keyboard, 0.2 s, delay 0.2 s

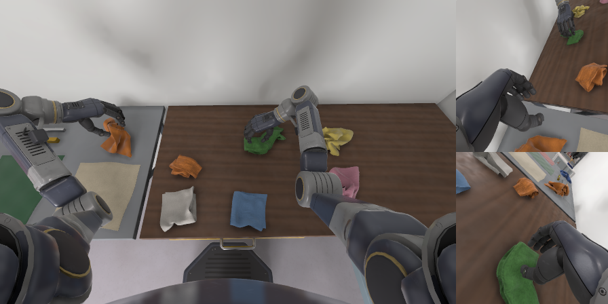R 118 615 449, -11 99 -1, -99 -11 -7, 39, tips 15 20 124, 21 74 125, 4 74 125, -13 75 122, -28 77 109. L -371 469 391, 19 97 15, -75 25 -61, 40, tips 15 -19 125, 21 -74 126, 4 -75 125, -12 -75 122, -28 -77 109. Base. Head 0 57. Camera 1471, 0 84 54, 100 0 0

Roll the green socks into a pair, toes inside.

R> f7 L> x1
